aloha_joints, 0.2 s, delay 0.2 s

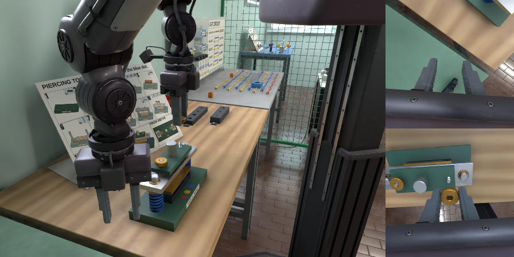R joints 89 21 -113 116 -69 -10 -146, 335 -47 192, 0 0 -100, -51 -86 1, 26. L joints 86 32 -123 88 -55 -2 -124, 471 178 109, -1 0 -100, -100 2 1, 38. Torso joints 890. Base. Camera 422 571 427, -17 -90 -39, -98 19 0
[1.495, 0.553, -2.140, 1.540, -0.960, -0.042, -2.171, 0.34, 1.558, 0.359, -1.969, 2.017, -1.211, -0.181, -2.554, 0.24, 0.890, 0.000, 0.000, 0.000]

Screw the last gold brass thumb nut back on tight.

[1.489, 0.556, -2.141, 1.529, -0.953, -0.045, -2.165, 0.34, 1.558, 0.346, -1.965, 2.009, -1.209, -0.180, -2.566, 0.00, 0.890, 0.000, 0.000, 0.000]
